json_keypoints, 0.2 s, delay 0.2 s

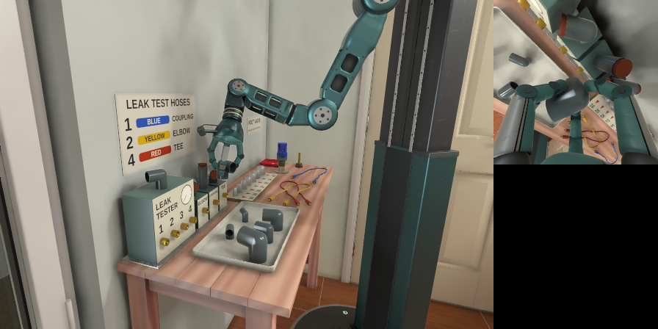R 491 -117 984, 15 -19 -97, -27 -95 14, 34, tips 0 -25 152, 21 12 151, -23 13 152. Base. Camera 648 741 1211, -26 -94 -24, -96 26 1
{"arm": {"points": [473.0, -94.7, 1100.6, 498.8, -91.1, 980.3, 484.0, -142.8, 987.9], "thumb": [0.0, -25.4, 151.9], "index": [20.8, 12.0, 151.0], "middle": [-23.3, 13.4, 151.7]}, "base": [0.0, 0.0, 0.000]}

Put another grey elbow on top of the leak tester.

{"arm": {"points": [554.5, -59.4, 1149.9, 578.5, -61.2, 1030.7, 568.6, -99.3, 1035.9], "thumb": [0.0, -4.6, 142.1], "index": [-1.0, -0.9, 139.1], "middle": [1.6, -1.5, 137.8]}, "base": [-0.1, 0.0, 0.000]}
